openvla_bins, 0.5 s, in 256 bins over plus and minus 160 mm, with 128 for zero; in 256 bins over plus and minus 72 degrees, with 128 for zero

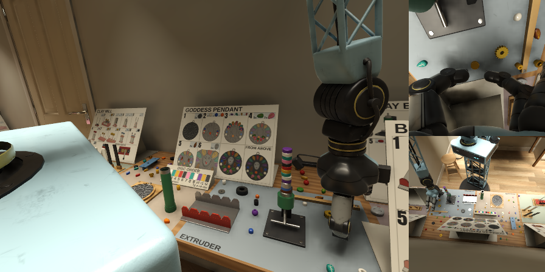R 314 193 429, 20 93 30, 64 -36 68, 27, tips 0 -27 158, 30 124 157, 0 24 161, -30 124 157. Camera 1141, -8 -96 -26

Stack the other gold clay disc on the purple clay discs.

129 132 129 128 125 127 46 128 128 128 128 128 128 128 128 128 128 128 128
